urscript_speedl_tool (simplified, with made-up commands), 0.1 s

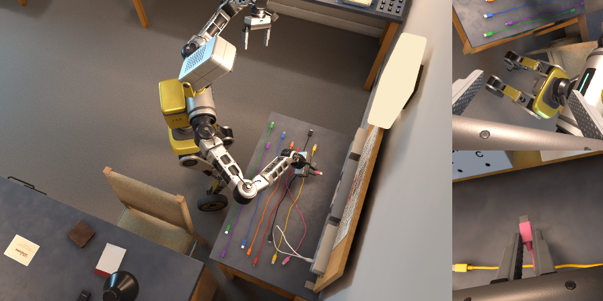R 286 1743 699, 62 78 -6, -23 11 -97, 14. L 25 1358 1158, -12 82 -56, -77 -43 -47, 110. Base. Camera 1823, -7 90 43, 100 8 0

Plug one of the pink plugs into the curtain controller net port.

right: speedl(in_tool([0.068, 0.201, 0.013, -0.50, 0.60, 0.12]), a=5)
right: rq_move(255)
left: speedl(in_tool([0.000, 0.000, 0.000, 0.00, 0.00, 0.00]), a=5)
left: rq_move(0)
set_base([0.000, 0.000, 0.00])
